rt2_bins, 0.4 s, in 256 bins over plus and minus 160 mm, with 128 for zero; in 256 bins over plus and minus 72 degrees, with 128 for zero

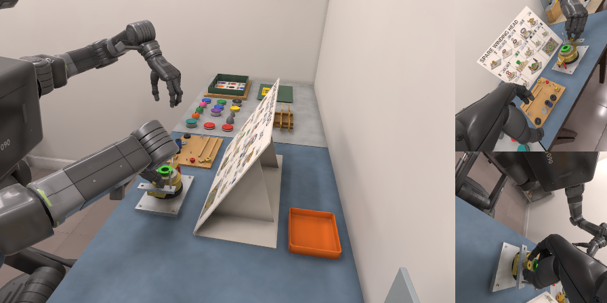R 463 -78 85, 29 41 -87, -80 60 2, 8, tips 15 30 124, 16 63 125, 6 43 74, -10 40 66, -21 39 59. L 434 274 162, 0 0 -100, -81 58 0, 61, tips 15 -9 124, 24 -85 126, 6 -85 125, -10 -40 66, -21 -40 59. Base. Camera 619 -703 533, 2 87 -50, 100 -1 3

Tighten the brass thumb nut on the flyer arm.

0 128 128 128 128 128 128 226 128 122 130 127 134 129 128 128 130 128 128 129 128 128 128 128 128 128 128 128 128 93 128 128 128 128 128 128 128 128 128 128 128 128 128 128 128 128 128 128
